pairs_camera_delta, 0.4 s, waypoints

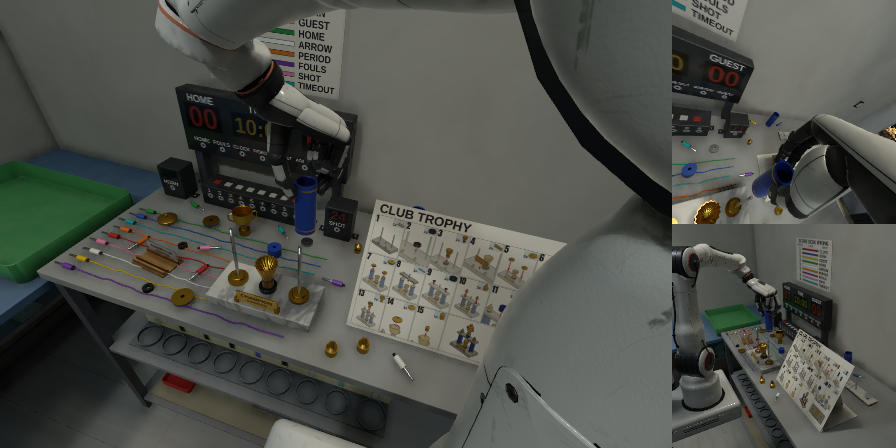R -55 -70 560, -7 78 63, 83 -31 47, 33, tips 22 38 177, 34 92 178, 8 92 177, -15 61 79, -31 59 72. Base. Camera 634, 8 -78 -62

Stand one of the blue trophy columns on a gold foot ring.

position x=-18 y=+114 z=+76 rotation rx=-0.8 ry=-0.7 rz=+0.1 grip=-14 thumb thumb_x=+2 thumb_y=+24 thumb_z=-7 index index_x=-2 index_y=-12 index_z=-3 middle middle_x=+0 middle_y=-11 middle_z=-4 ring ring_x=+0 ring_y=+0 ring_z=+0 little little_x=+1 little_y=+0 little_z=+1
